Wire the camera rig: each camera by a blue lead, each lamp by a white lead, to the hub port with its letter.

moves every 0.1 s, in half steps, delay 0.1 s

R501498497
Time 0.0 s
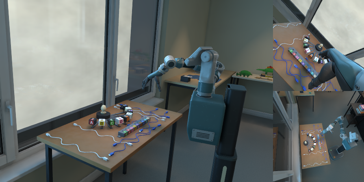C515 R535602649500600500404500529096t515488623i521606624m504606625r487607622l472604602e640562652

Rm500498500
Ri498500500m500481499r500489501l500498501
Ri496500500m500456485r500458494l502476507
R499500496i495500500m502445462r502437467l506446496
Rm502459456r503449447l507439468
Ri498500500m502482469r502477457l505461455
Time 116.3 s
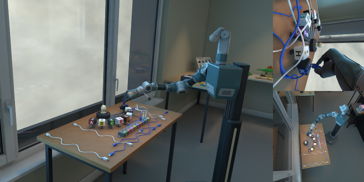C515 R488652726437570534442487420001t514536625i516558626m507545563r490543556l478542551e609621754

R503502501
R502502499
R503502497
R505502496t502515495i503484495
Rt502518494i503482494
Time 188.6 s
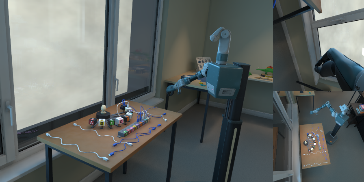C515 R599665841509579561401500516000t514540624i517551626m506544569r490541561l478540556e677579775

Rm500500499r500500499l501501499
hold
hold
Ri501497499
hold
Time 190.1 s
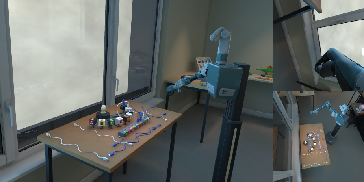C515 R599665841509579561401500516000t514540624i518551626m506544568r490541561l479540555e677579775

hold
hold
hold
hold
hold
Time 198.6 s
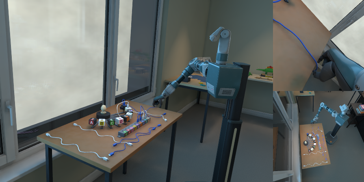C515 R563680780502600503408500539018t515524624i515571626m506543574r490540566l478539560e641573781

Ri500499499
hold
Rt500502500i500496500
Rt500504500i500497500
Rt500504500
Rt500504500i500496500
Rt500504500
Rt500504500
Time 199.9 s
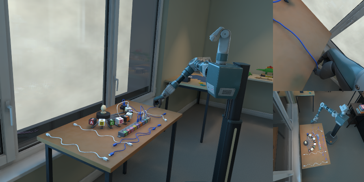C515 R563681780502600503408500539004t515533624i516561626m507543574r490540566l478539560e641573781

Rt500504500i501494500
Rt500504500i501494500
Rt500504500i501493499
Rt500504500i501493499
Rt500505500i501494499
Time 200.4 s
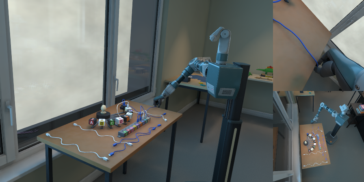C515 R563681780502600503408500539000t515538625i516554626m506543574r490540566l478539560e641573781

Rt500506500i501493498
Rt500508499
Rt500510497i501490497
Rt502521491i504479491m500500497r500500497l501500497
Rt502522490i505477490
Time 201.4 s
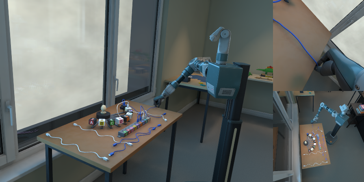C515 R563681780502600503408500539000t515541625i517550625m507543569r490540561l479540555e641573781

Rm500500497l500500498
R501496497m500500497r500501497l500500498
R501478497m500500497l500501498
R502456499m500501498r500501498
R502432499502500499500r500501499
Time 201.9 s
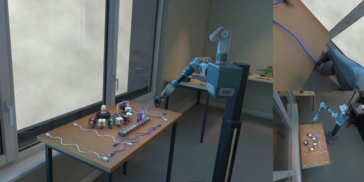C515 R562678780502600504408500539000t515541625i517550625m507543564r490541557l478541552e642572781

R502416499m500501499r500501499l500501499
R502402499504500499500t502522491i504479490m500501499r499502499
R500394500t502523490i504478489
R499390498504500499500t503526489i505476488
R499390498t503529486i505472485
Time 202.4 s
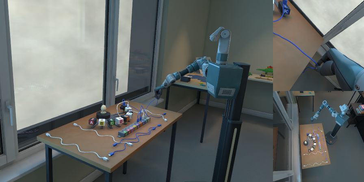C515 R562654780502600506408500539000t515541625i517550625m506545563r490543556l478542551e656568781

R497390499503498497500t504533483i506468482
R497390499t505536480i508465478
R495390498502496499500t505539477i508462475
R493392498502492499500t506541476i508461473
R486394497502486499500i509461473
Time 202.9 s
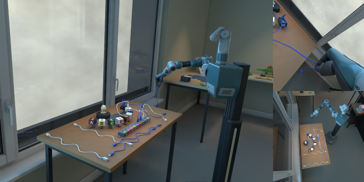C515 R561625780503600509407500537000t514542624i517550625m506545563r490543556l478542551e664565779

R475398496502480499500
R452414492500468500500
R429434486499458498500
R411460484499452498500
R403480485500450500500
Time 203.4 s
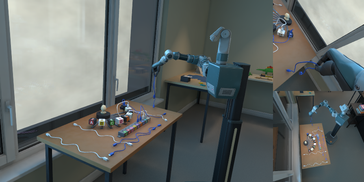C515 R549603779501599510401500510000t514542624i517551625m506545563r490543556l478542551e656566781

R397494487501450502500
R396498490501452502500
R395502494500456500500
R397502498501462502500
R410504499503468501500
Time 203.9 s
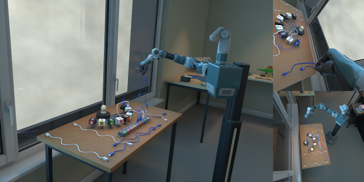C515 R521602777497600509405500468000t514542624i517551625m506545563r490543556l478542551e627570780

R427502499503474501500e409500468
R451500499501484502500
R470500500501490502500
R489500500
hold
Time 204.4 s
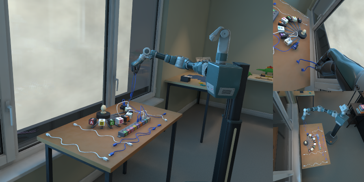C515 R505603777495599509413500451000t514542624i517551625m506545563r490543556l478542551e607570772

hold
hold
hold
hold
hold
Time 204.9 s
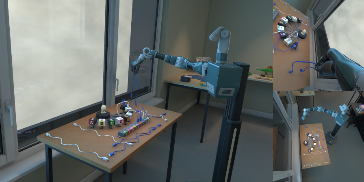C515 R505602777495599509412500452000t514542624i517551625m506545563r490543556l478542551e606570772

hold
hold
hold
hold
R503498497
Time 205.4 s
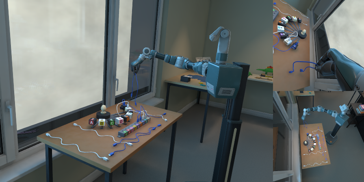C515 R505602777495599509412500452000t514542624i517551625m506545563r490543556l478542551e606570772

hold
hold
hold
hold
R496490489
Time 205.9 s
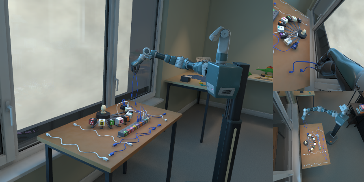C515 R505602777495599509412500452000t514542624i517551625m506545563r490543556l478542551e606570772

R487480477500498500500
R476478464
R470482454500496500500
R471500445
R477516444500496500500
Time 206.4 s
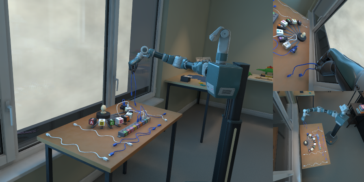C515 R499599769495599509414500450000t514542624i517551625m506545563r490543556l478542551e601570769

R503536469500496500500
R531546497500494500500
R552548513
R557544515501496502500
R561540514501496502500
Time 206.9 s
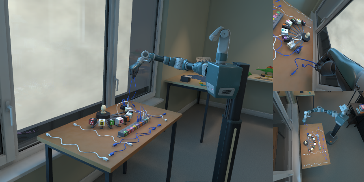C515 R504610766495599509415500447000t514542624i517551625m506545563r490543556l478542551e605573771

R561536514500494500500
R563534515500494500500i509460473
R562534513500496500500
R562538507
R559544497
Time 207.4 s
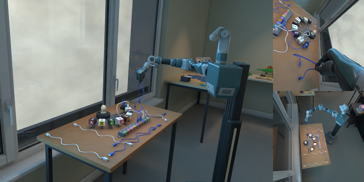C515 R520620770494599509418500443000t514542624i517551625m506545563r490543556l478542551e621574778

R555550492
R550552490499502498500
R549552488499504498500
R548552486500506500500
R548554486500508500500e534492504
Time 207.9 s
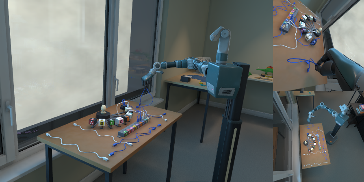C515 R533633768495599509417500445000t514542624i517551625m506545563r490543556l478542551e634571781

R548554486500508500500e531494503
R550552486500508500500e531492503
R550550486501510502500e527490503
R550550486501514502500
R549552484500518500500
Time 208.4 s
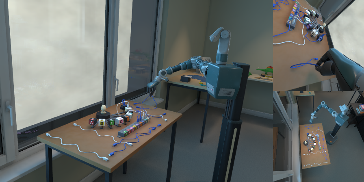C515 R546648765495599509412500452000t512544624i517551625m506545563r490543556l478542551e643568781

R549554484502522499500t508538477
R549552484502526499500
R549548484500528500500
R547546482500528500500e513508501
R542542482501528502500
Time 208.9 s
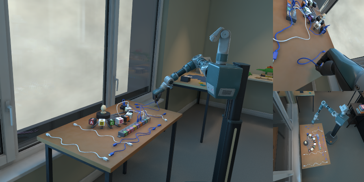C515 R559662762498599510404501472000t512544624i517551625m506545563r490543556l478542551e647565781

R537538484501528502500
R532532488500524500500
R524524491500518500500
R513512495501510502500
R505504496
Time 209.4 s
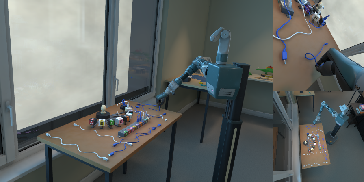C515 R567670759500599510400500492000t512544624i517551625m506545563r490543556l478542551e649568781

hold
hold
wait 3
R500498500
hold
hold
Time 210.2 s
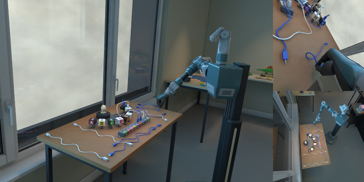C515 R567670759499599511400500493000t512544624i517551625m506545563r490543556l478542551e649568781

R501500497
hold
R501500497t508535479i508463476l500500501
R501504497t506517491i504481490m500499504r500499502l500500502
R501508497t503490499i499509499m500500507r500498506l501497504
R501508497t503477501i498524500m500499510r500498509l501497507
R501506497t503474501i498527500m500499508l501499504
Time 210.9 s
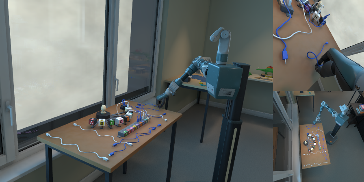C515 R567672759499599511400500493000t513540623i517553624m507544568r490541560l478540554e648569781

R502504499t501483501i499517501m500499504r500499505l500500502
Rt500494500m500500502r500500502l501500502
R501496497l500500502
R503484497i500499500
R505462496497502499500l500500501
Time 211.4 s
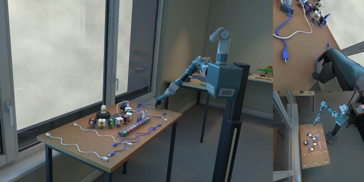C515 R567672759499599511400500493026t515519624i515575625m507544574r490541566l478539559e648569781

R505436496496508500500
R507410495492514501500
R508392493487524500500e562468490
R505386490484536502500
R501394487480542503500
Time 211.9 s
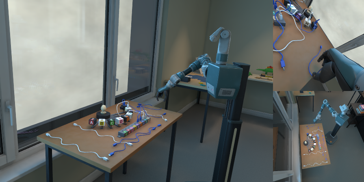C515 R568651758500600503400500507025t515519624i515574625m507544574r490541566l478539559e659563780

R501414487480542503500
R500432489482540504500
R499446492487534505500
R499460492491526504500
R500480494494514502500
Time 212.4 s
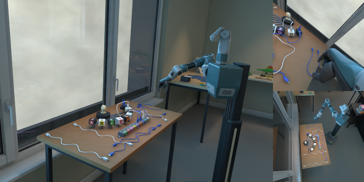C515 R568631755495599489409500541025t515519624i515574625m507544574r490541566l478539559e668560778

hold
hold
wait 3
R499500496
hold
hold
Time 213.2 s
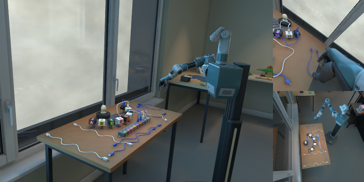C515 R568630754494599487410500544025t515519624i515574625m507544574r490541566l478539559e668561778

R501500497
hold
B498501497
B490504484
B478509466
B467513450
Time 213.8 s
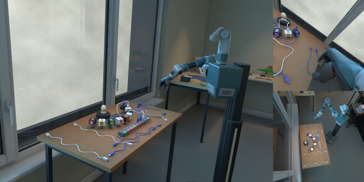C515 R572631756494599487411501546025t515519624i515574625m507544574r490541566l478539559e671561777

B463514444
B467513450
B477509466
B491504487
hold
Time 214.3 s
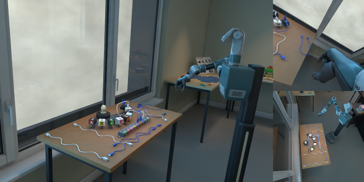C515 R608630763491599489420500560025t515519624i515574625m507544574r490541566l478539559e709561767

hold
hold
hold
hold
hold
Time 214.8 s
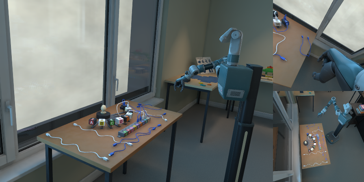C515 R605630764492599489420500560025t515519624i515574625m507544574r490541566l478539559e708561768

hold
hold
R489504498500510500500t500503500i500497500
R474510499499520503500t500505500i500495500
R448524503496530506500
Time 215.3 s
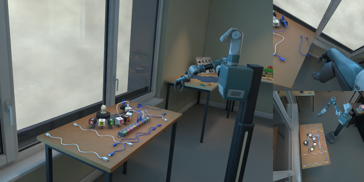C515 R604631763491599489423500564023t515520624i515573625m507544574r490541566l478539559e707561768

R423536505494536507500t500499500i500499500
R398546508493538509500t501513497i502487497m500500498r500500499l501500499
R386550509492538514500t500501500i500499500m499500500r500499500l501500500
R381554508491536516500t501509498i501491498m500500499r500500499
R383554507491532521500t500496501i499505501m500500501r500500501
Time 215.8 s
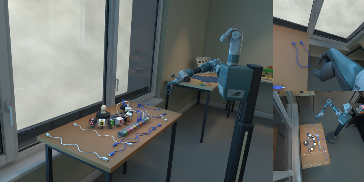C515 R580642766479597486447500585011t515528623i516565624m506544574r490540566l479539559e682570776

R384552509490530525500t500497501i499504501
R386548510490528529500
R386530510488524537500e415536485
R392516513488520541500e425532481
R408522511490516542500r500500499
